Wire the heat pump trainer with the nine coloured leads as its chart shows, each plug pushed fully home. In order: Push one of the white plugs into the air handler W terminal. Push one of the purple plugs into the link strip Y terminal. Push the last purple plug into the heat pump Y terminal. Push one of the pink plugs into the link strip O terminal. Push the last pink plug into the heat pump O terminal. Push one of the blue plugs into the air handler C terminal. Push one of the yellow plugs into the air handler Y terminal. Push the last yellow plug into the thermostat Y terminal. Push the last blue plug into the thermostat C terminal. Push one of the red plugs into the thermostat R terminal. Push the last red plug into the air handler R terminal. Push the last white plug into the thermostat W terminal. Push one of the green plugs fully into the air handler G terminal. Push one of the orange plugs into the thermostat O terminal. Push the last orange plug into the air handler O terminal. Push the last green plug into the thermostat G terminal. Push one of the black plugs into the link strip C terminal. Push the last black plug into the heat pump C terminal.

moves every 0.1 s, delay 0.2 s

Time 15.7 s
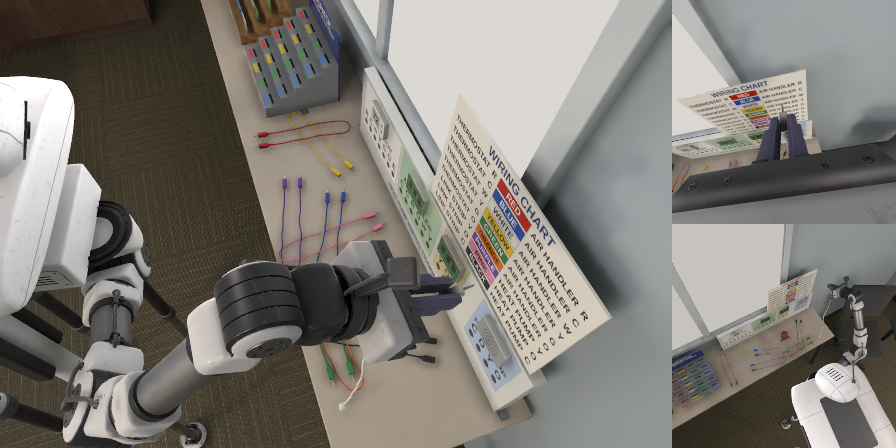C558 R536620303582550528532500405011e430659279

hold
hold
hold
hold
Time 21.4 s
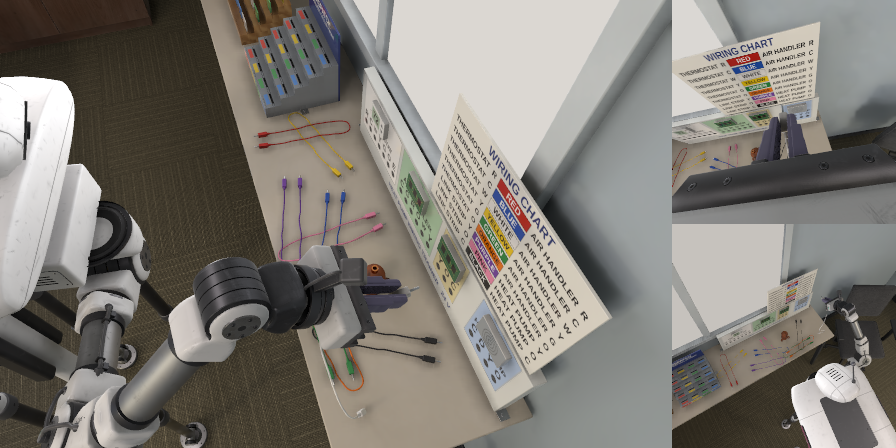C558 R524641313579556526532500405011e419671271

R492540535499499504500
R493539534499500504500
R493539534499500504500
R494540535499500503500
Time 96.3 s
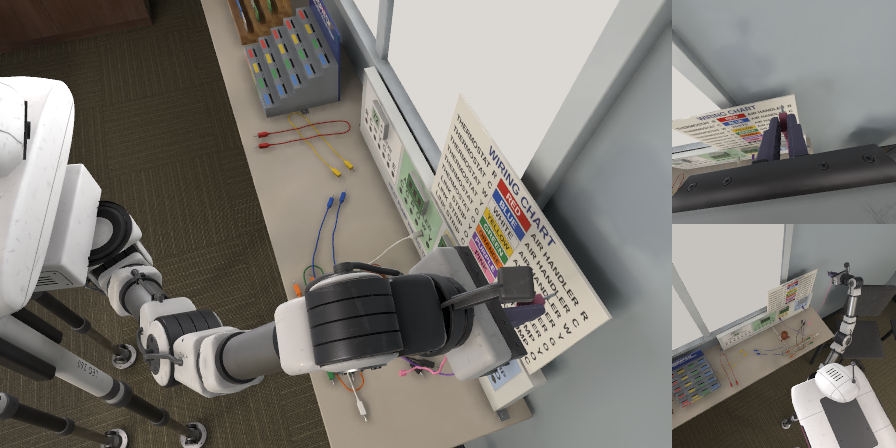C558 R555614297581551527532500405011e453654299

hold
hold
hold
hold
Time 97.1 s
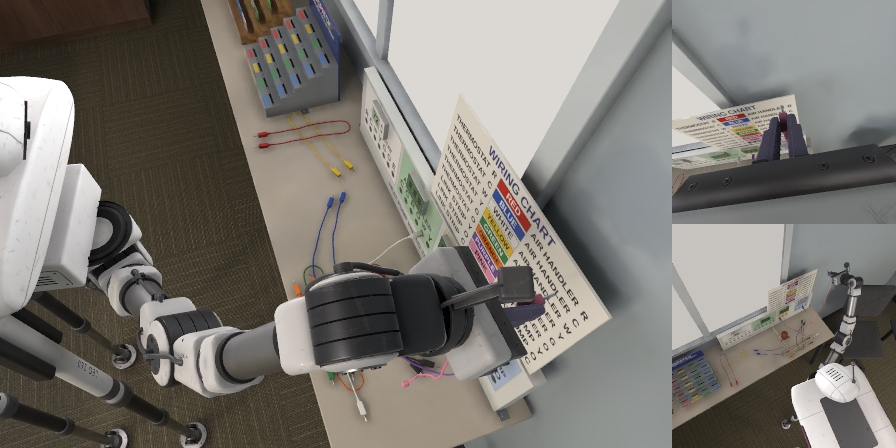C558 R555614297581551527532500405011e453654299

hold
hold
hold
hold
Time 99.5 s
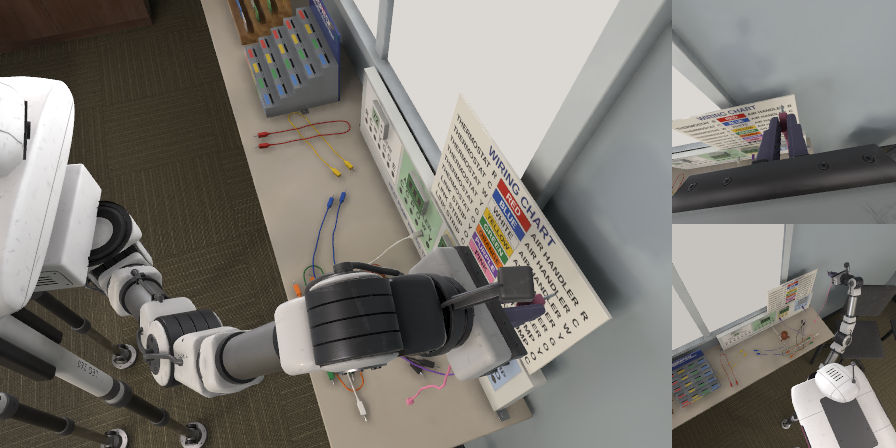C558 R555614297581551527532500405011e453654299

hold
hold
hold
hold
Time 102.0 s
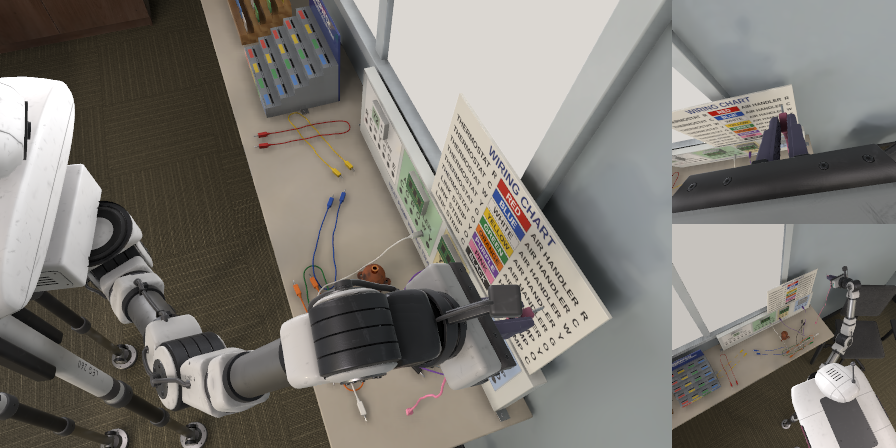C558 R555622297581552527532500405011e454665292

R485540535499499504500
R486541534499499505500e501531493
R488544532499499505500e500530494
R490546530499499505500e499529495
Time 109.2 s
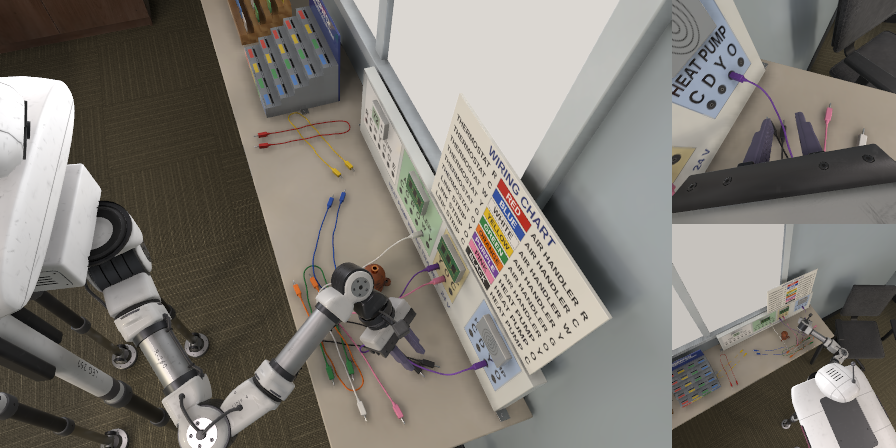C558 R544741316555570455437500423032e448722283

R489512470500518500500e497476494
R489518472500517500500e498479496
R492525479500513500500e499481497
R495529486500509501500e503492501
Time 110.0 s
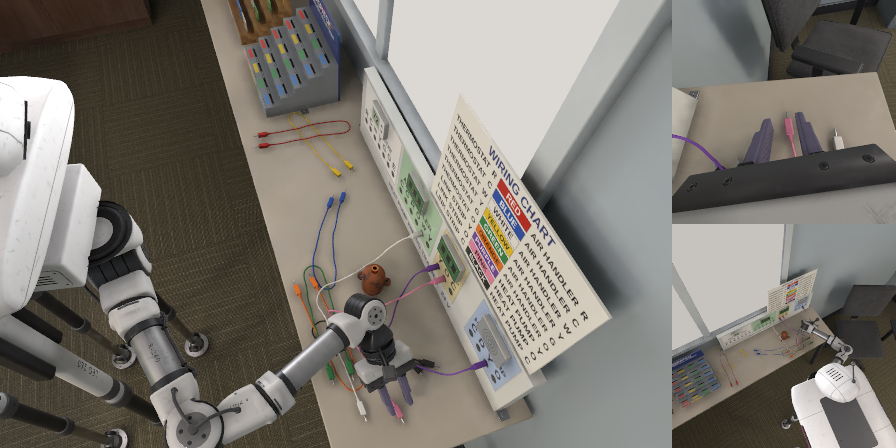C558 R537758297533571438412500453032e447706279

hold
hold
hold
R499505500500502500500e502498501
R498510499500503500500e504496502
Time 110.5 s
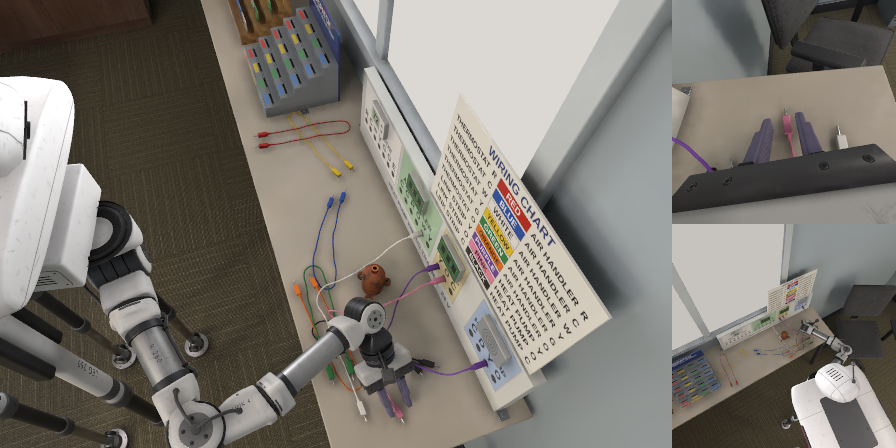C558 R537760297533571438412500453032e447708279

R499509499e501495500
R499505500e502495501
R500502500e502496501
R500501500e502498501
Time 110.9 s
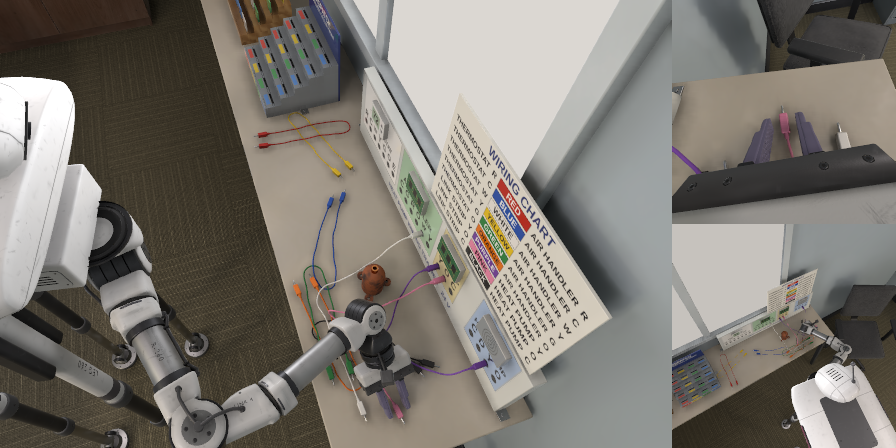C558 R537763297532571437411500455032e448707279

hold
hold
hold
hold
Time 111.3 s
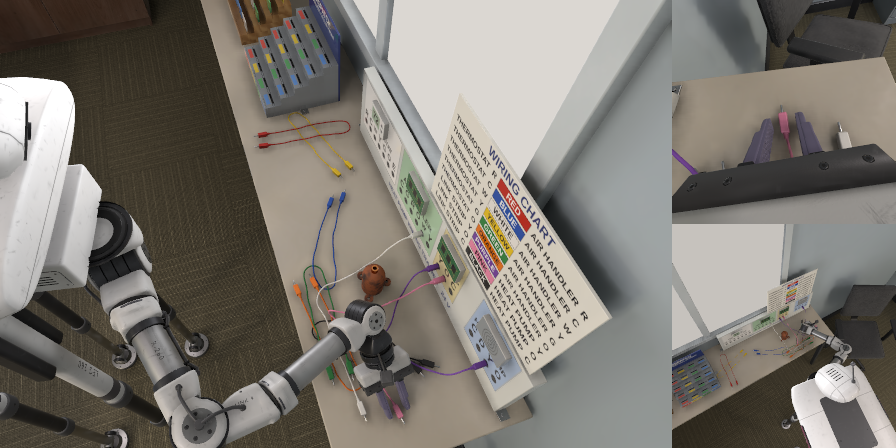C558 R537764297532571437411500455032e448706280

R500501500500500500468
hold
R500500500
hold
hold
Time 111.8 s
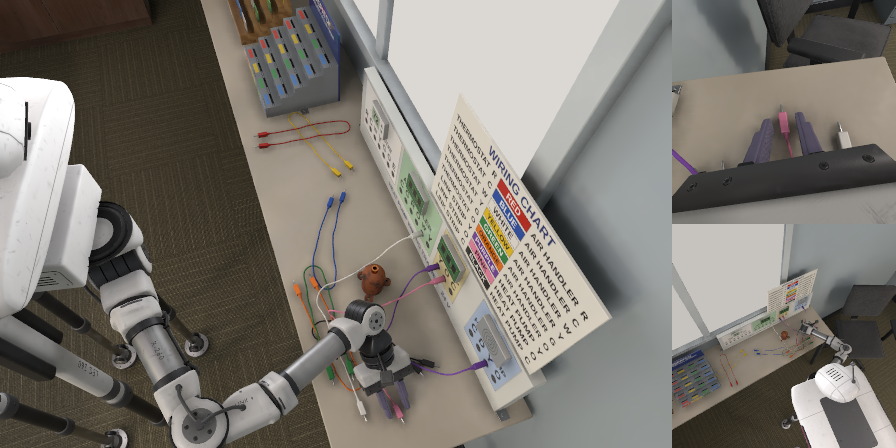C558 R537764297532571437411500455032e448706280

hold
hold
hold
hold
hold
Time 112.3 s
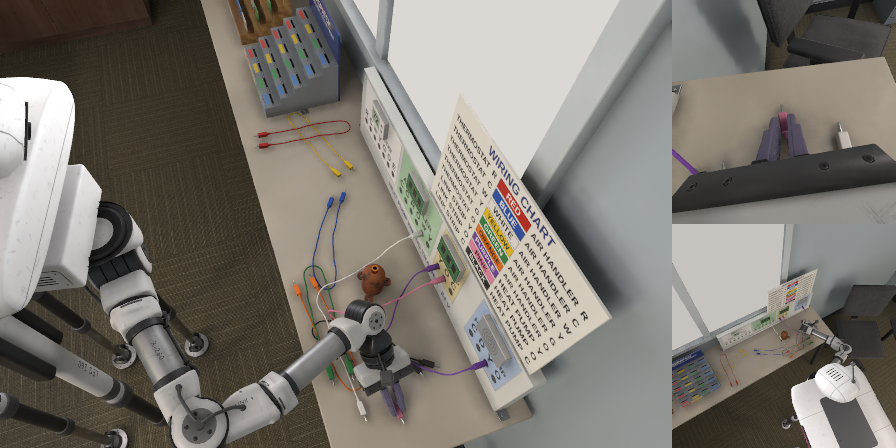C558 R537764297532571437411500455011e448706280

R500494500
R501487499
R503479495500496500500
R507473491500492500500
R511470486500487500500
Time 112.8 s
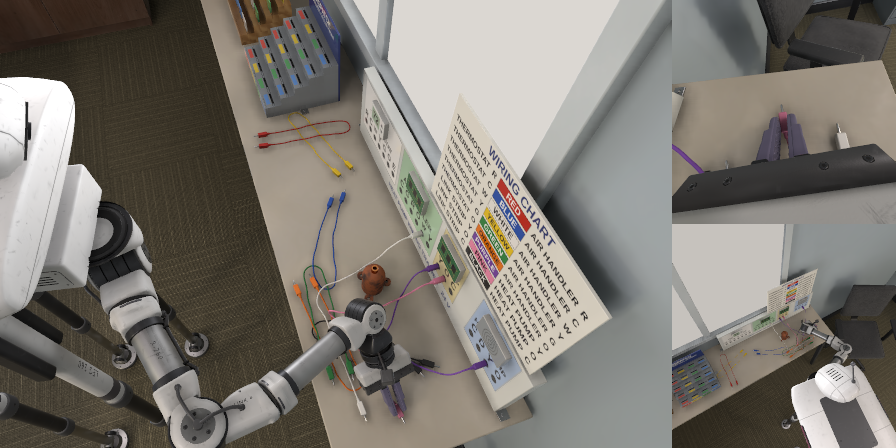C558 R537761296532571437411500455011e448704279

R514471482500483500500
R515476480500482499500
R516481480500481499500
R516487480500481499500
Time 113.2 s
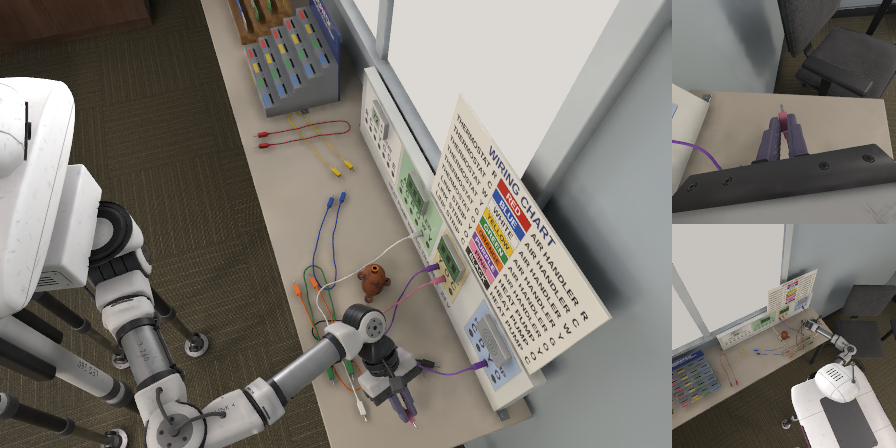C558 R541749291543571443421499439011e441697275

R516491481500481499500
R516493485500481500500
R517494489500481500500
R519495498500481499500
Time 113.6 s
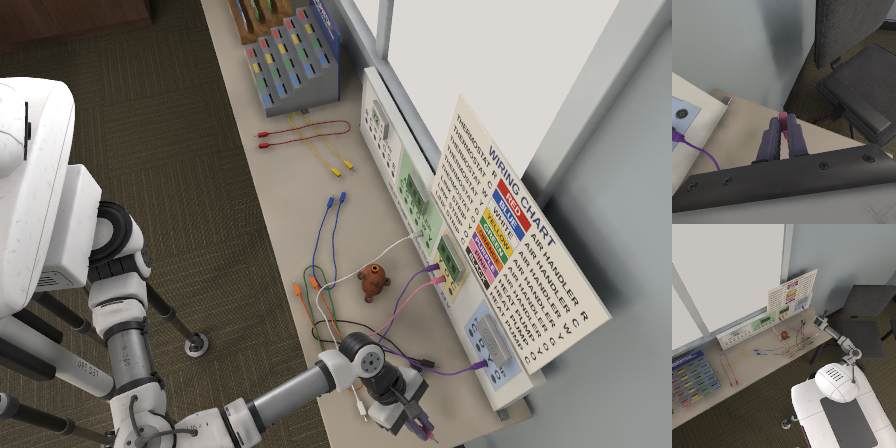C558 R548743282557570458441500419011e432694271

R520496508500481499500
R521497514500482500500
R522496516500482500500
R521496517500481499500
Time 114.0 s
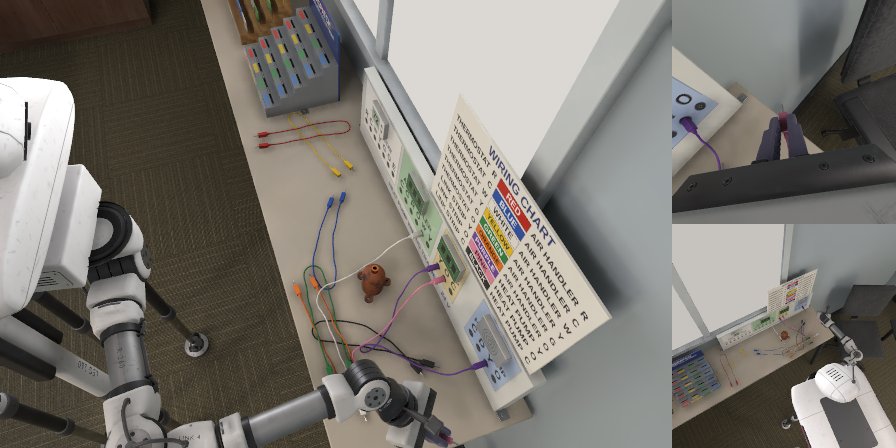C558 R556741281567570476466500406011e431695270

R518496518500481499500
R514496521500481500500
R509496524500481500500
R507497526500481499500
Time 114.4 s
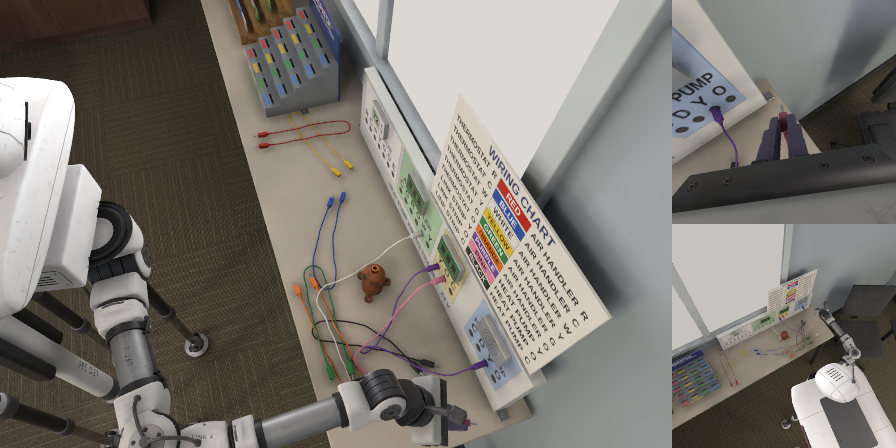C558 R565739288572570495494500400011e435696272

R506499526500482499500
R508505523500485500500
R510512519500489500500
R512515512501494500500
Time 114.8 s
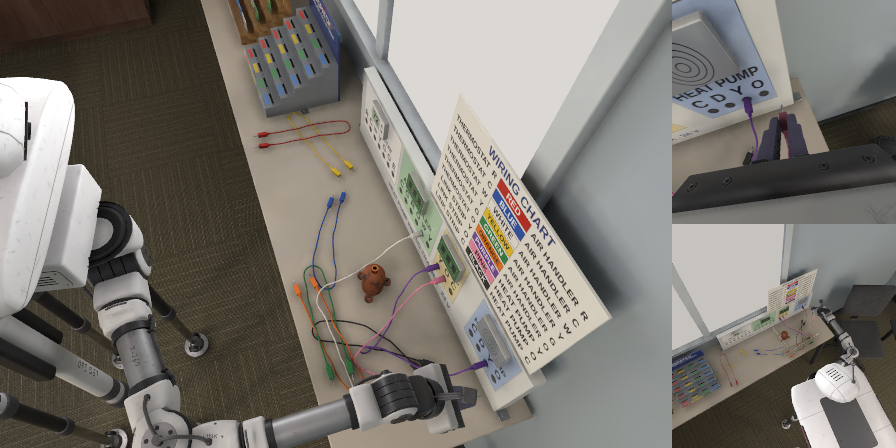C558 R569738299571569515522500402011e439699274

R512514507
R509509504
R506504502499500500500
R503501500
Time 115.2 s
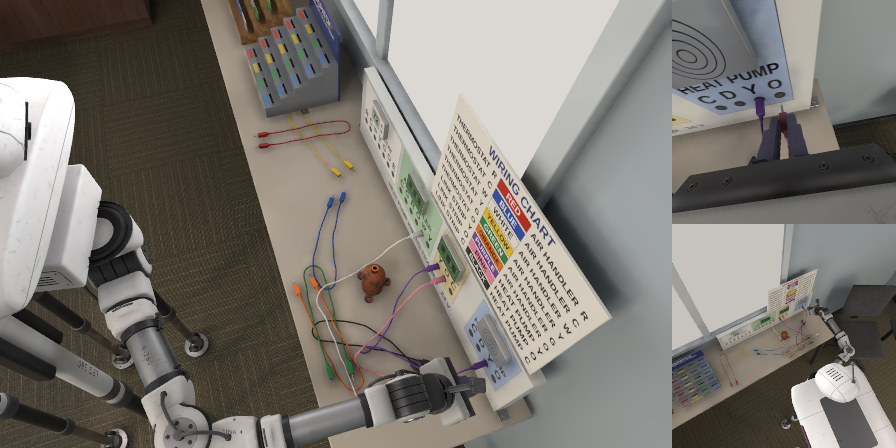C558 R574744305568569524532501405011e445704277

hold
hold
R500500501
hold
hold
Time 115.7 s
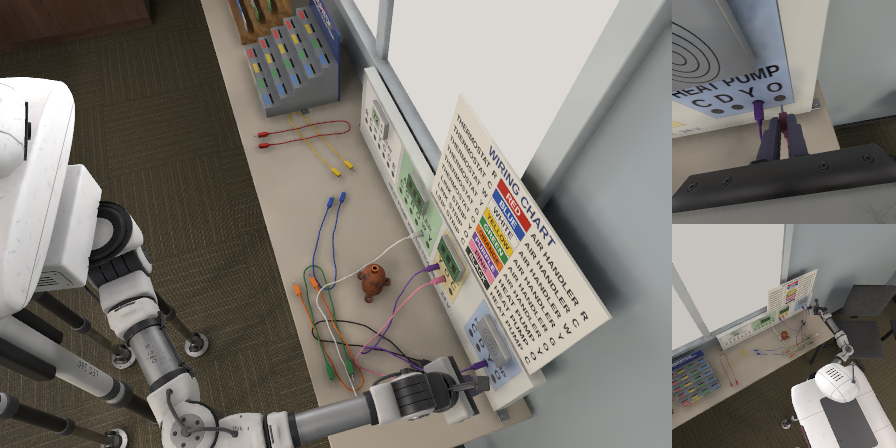C558 R575745306568569523532500405011e447705278

hold
R502500501
R504500502500501500500
R506500503
R507500503500501500500
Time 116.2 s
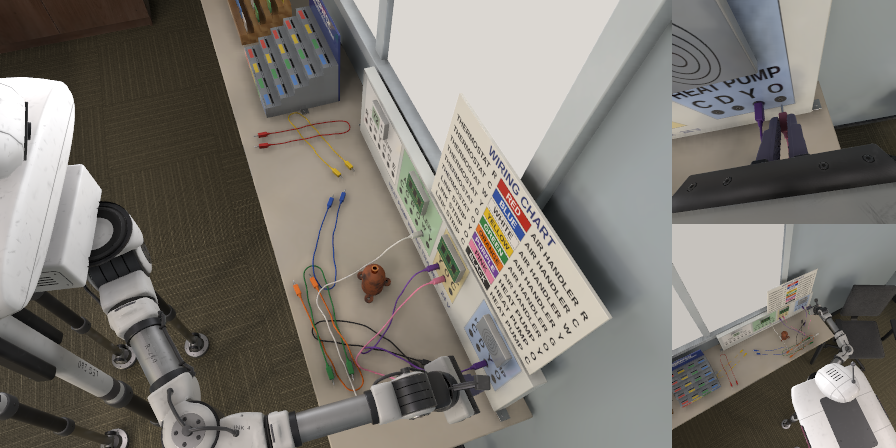C558 R576745306568569523532500405011e447705279

R509500503
R510500503
R510500504
R511500504
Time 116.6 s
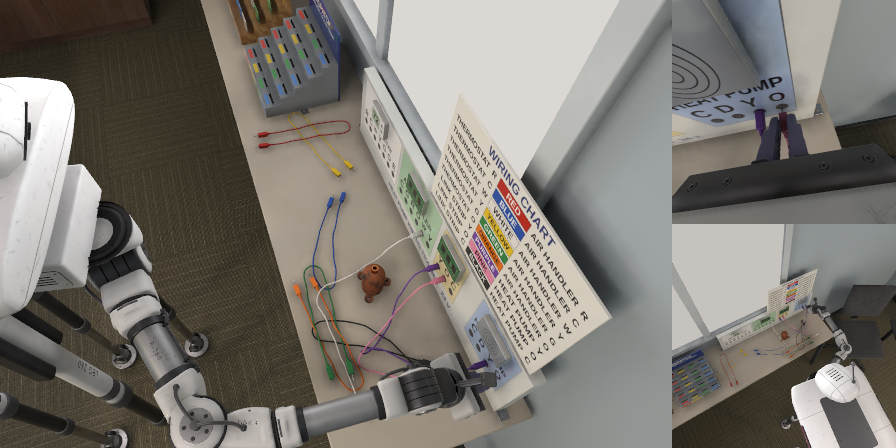C558 R579745307568570522531500405011e450704281

R510500504
R509500503
hold
hold
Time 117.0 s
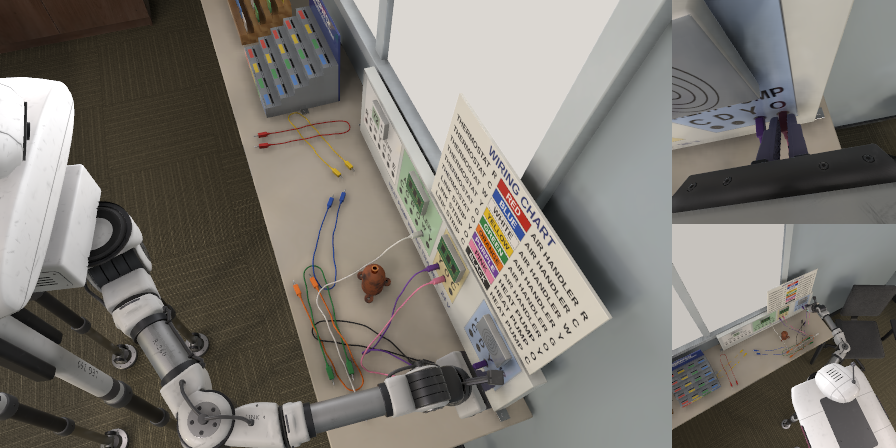C558 R581745308567571522531500405011e453704283

R504500502500500498517
R501500501
hold
hold
R500500499
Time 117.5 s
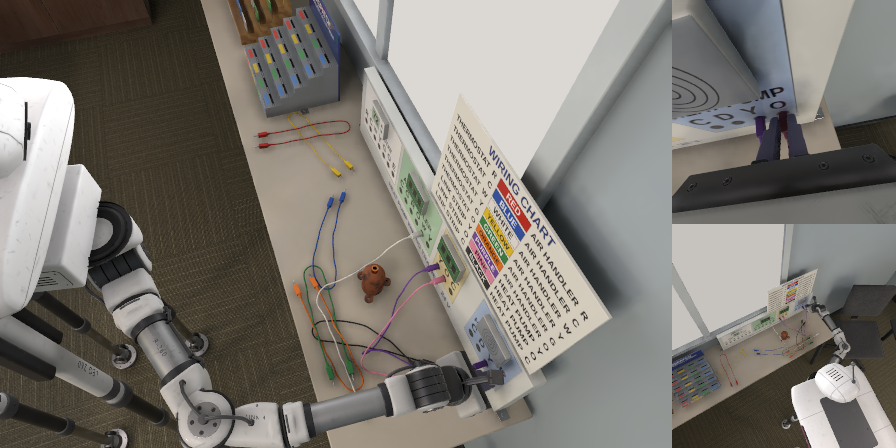C558 R581745308567571522531500405011e453704283

R499500499
hold
hold
hold
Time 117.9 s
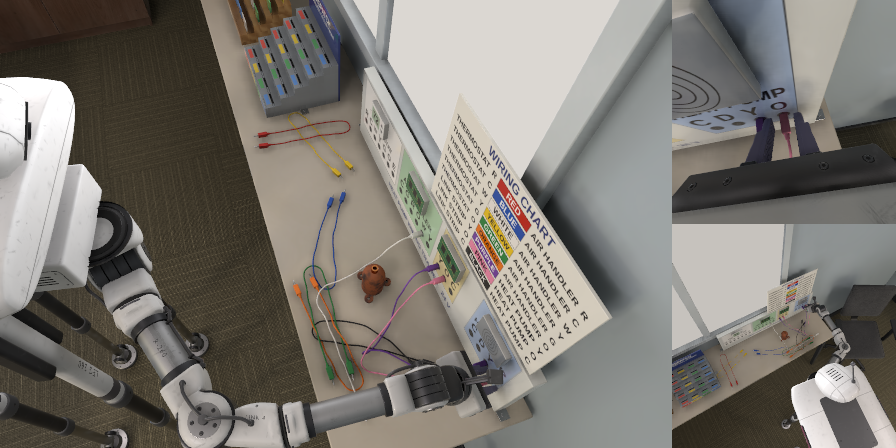C558 R582745308568570522531500405028e452704282

R497494500500500500512
R494488501
R489482507
R484481516500499500500
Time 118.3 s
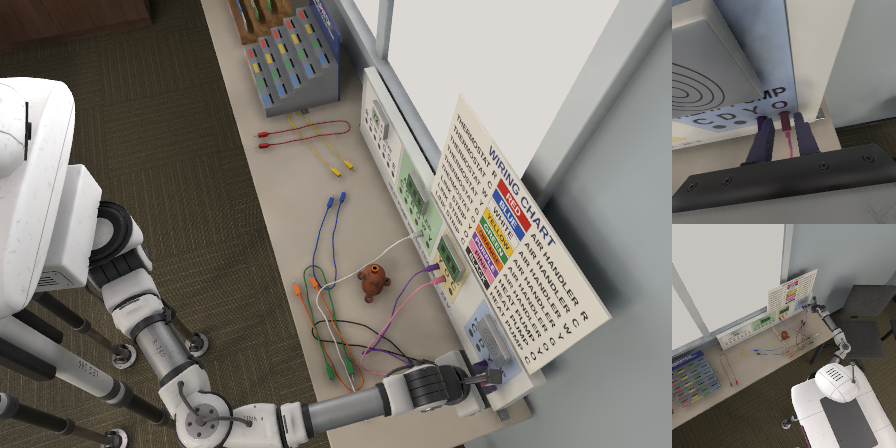C558 R581743308568570522531500405028e452704282

R480487529500498500500
R477494539500498500500
R475500545500498501500
R475501547500497501500
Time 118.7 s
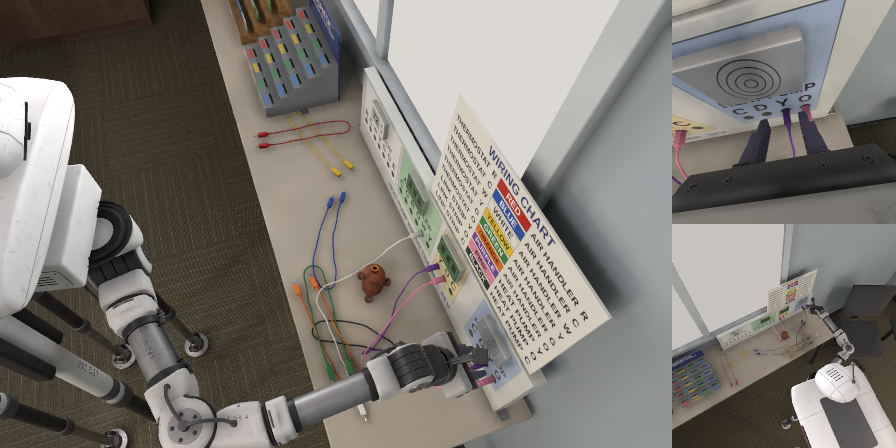C558 R574736315568569523532500405040e447699279

R475501547500497500500
R475501547500497500500
R474501547501497501500
R474501547e507492505
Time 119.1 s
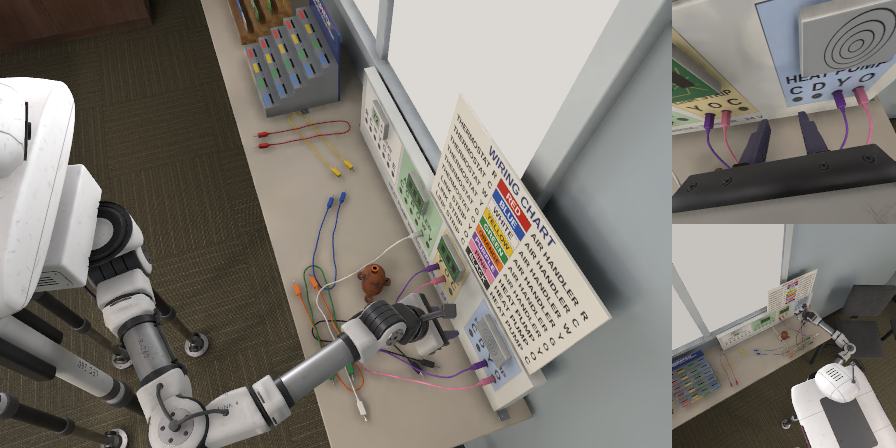C558 R564736335567570525535499406040e445695277

R475501547500498500500
R475501548500497500500
R475502547500497501500
R475501547500497501500
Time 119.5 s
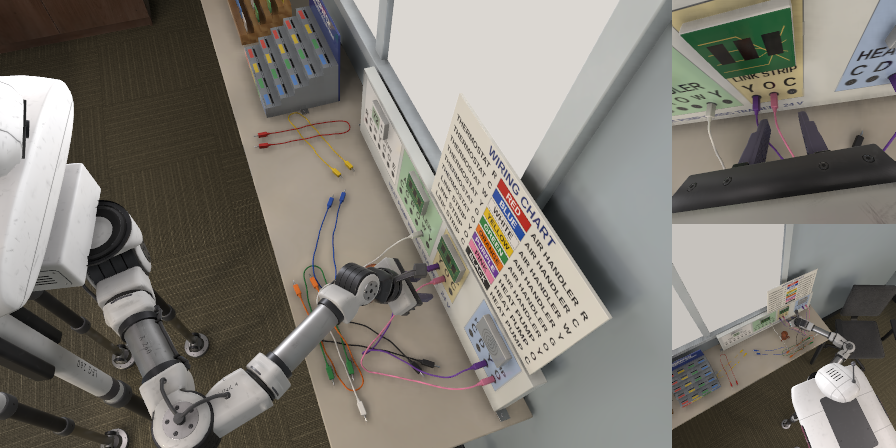C558 R551737359566570528539500408040e447692279

R475500547500497500500
R475501547500497500500e520497517
R475502547
R475502547500498501500
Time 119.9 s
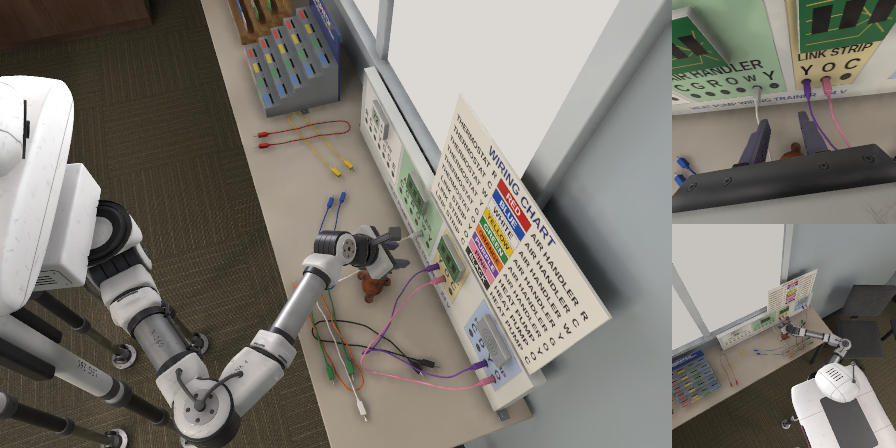C558 R540737380565570531543500410040e454692284

R475502547500497501500
R475503547500497500500
R475505547500498500500
R474507546500498500500e526502535
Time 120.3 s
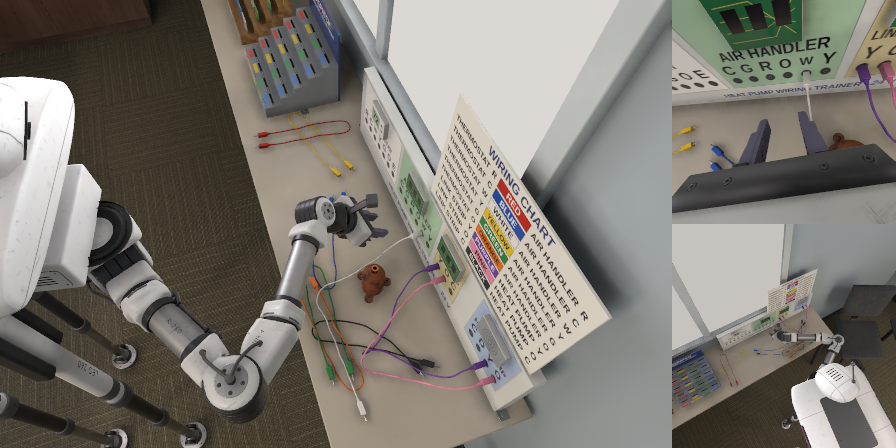C558 R529738400563570533546500411040e464692293

R475508546500497500500e524501536
R476509545500497500500
R477515543
R480520539500498500500
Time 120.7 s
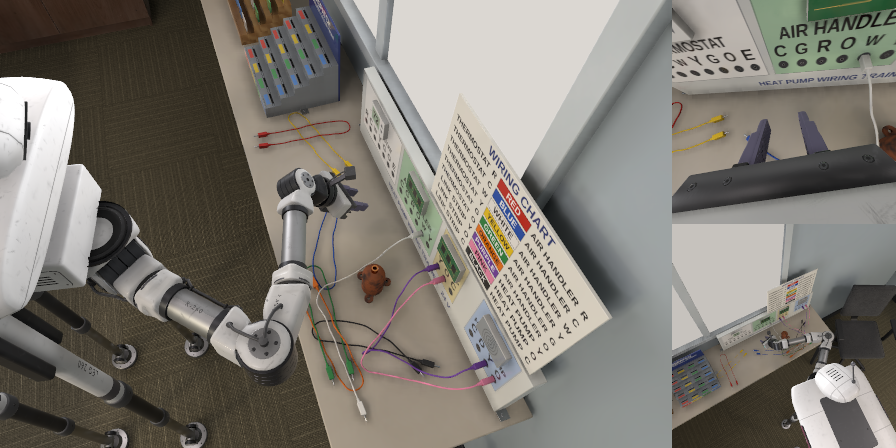C558 R518741421562570535549500413040e475693308

R485527528
R491531517500499500500
R495529508
R498524503e501510504
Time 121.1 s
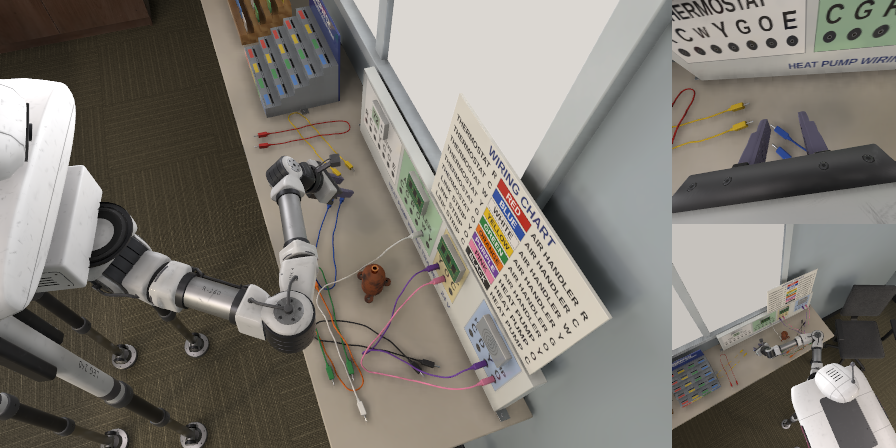C558 R510751435561570536551500414040e483699324

R500514501e500505501
R500506500
R500503499
hold
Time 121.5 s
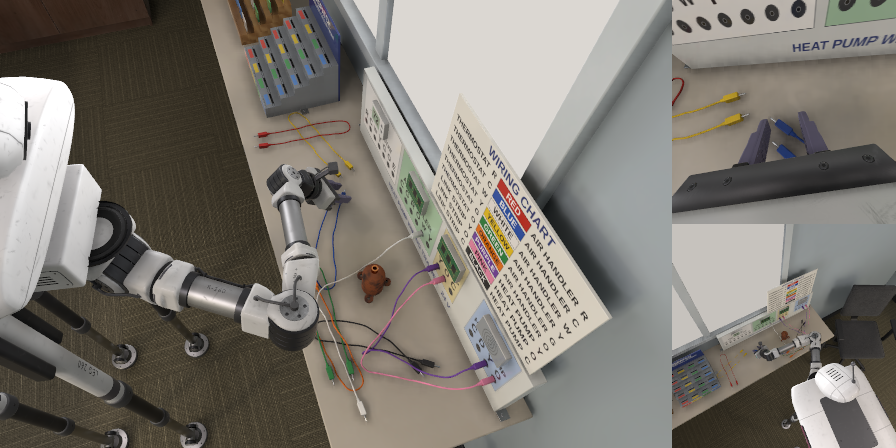C558 R509759437561570536551500414040e484705327

hold
hold
R501504502
R501509504
R501509503500501500500
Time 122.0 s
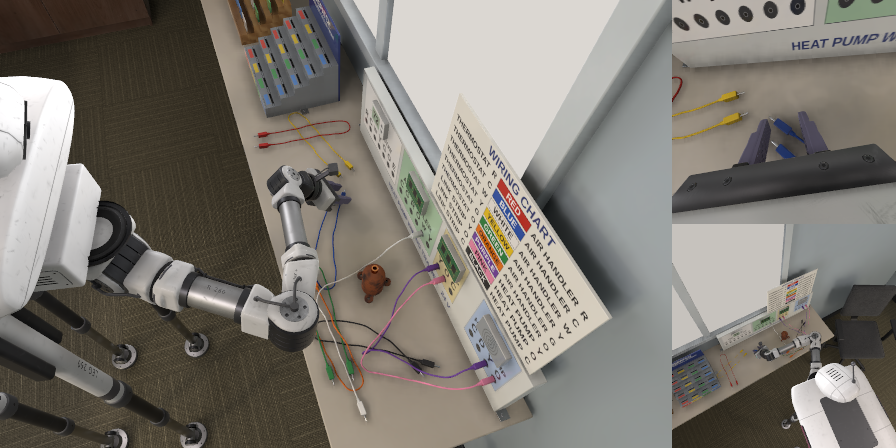C558 R509760437561570536551500414040e483706327

R501506501
hold
hold
hold
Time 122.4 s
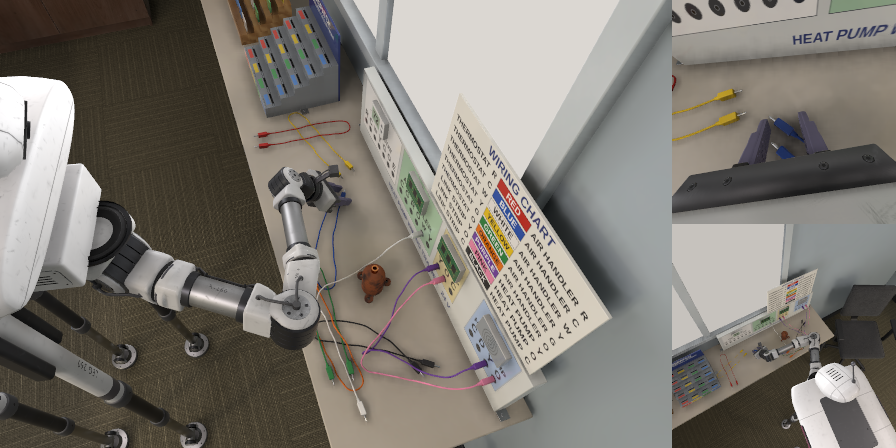C558 R510764438561570536550500414040e484708328

R500500500500500500460
hold
hold
hold
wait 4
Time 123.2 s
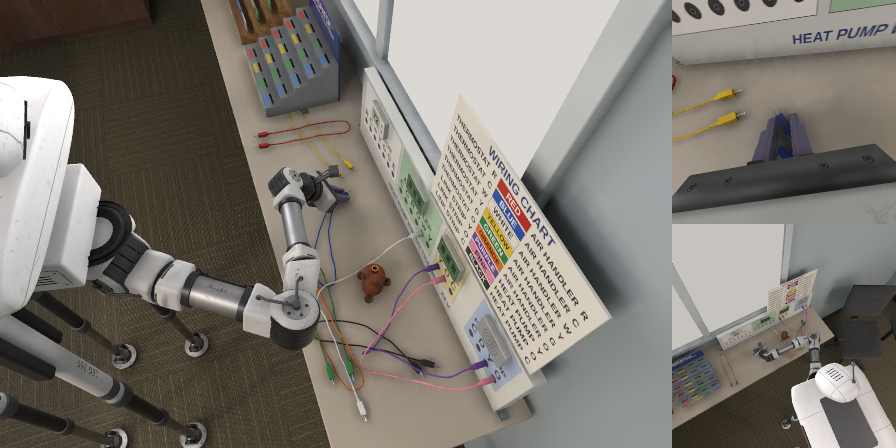C558 R510764438561570536550500414012e484708328

hold
hold
hold
R500495500
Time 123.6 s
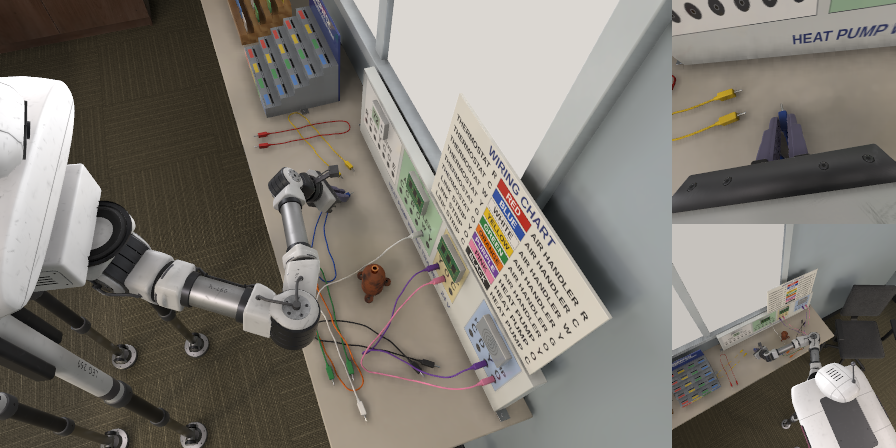C558 R510764438561570536550500414011e484708328

R501487499
R505477496500501500500
R511469493500503500500
R518465488500505501500e499476493
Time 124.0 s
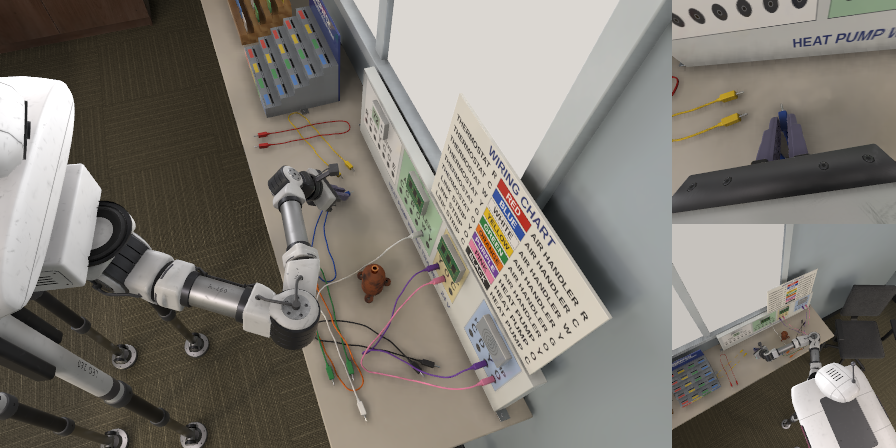C558 R510762438561570536550500414011e484707328

R524464483500507500500
R530468479500509500500
R533476478500509500500
R532490482500508500500
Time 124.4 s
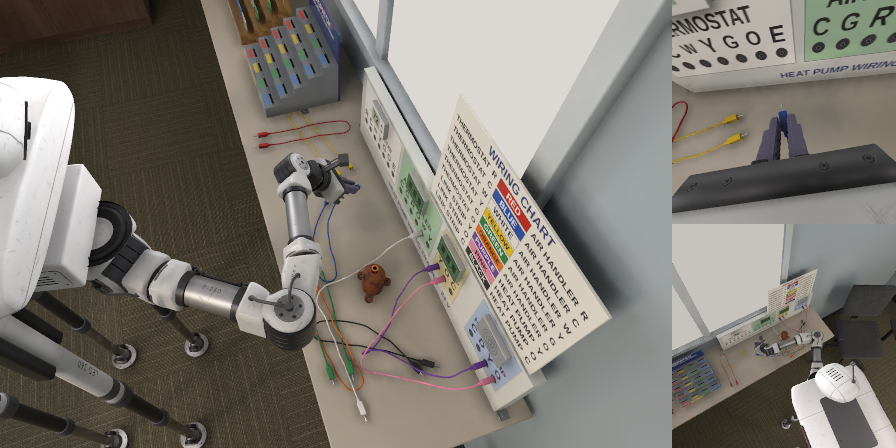C558 R517746432563571531544500410011e483698324

R529501488500506500500
R522508496500503500500
R515511502
R509508503
